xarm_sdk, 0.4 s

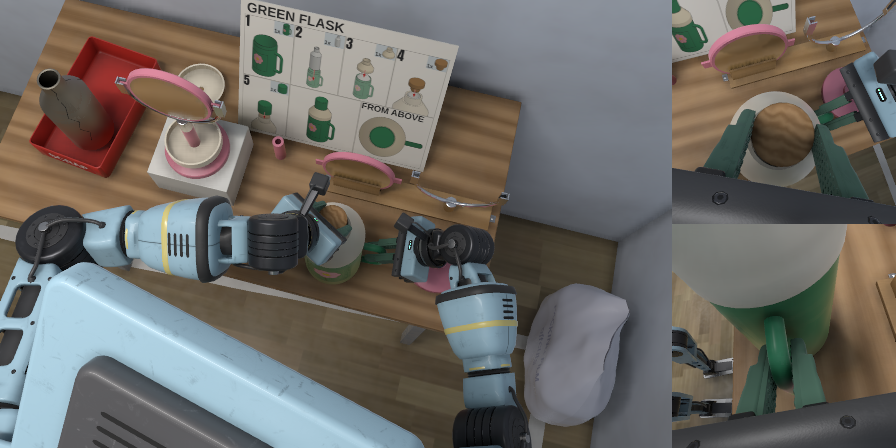R 514 -116 853, -5 73 -69, 100 7 -1, 14. L 511 -36 1007, 50 -27 -83, -50 -87 -2, 50. Base. Camera 205 -124 2024, 28 7 -96, 25 -97 0
right.set_servo_cartesian([514.3, -115.7, 852.5, -179.3, -46.7, 93.4])
right.set_gripper_position(106)
left.set_servo_cartesian([511.1, -35.8, 1007.4, -178.6, -34.3, -30.6])
left.set_gripper_position(384)
base.move(0.0, 0.0, 0.0)

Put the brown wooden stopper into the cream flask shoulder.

right.set_servo_cartesian([514.3, -115.6, 852.7, -179.4, -46.8, 93.4])
right.set_gripper_position(4)
left.set_servo_cartesian([511.1, -35.7, 998.8, -178.6, -34.4, -30.6])
left.set_gripper_position(307)
base.move(0.0, 0.1, 0.0)
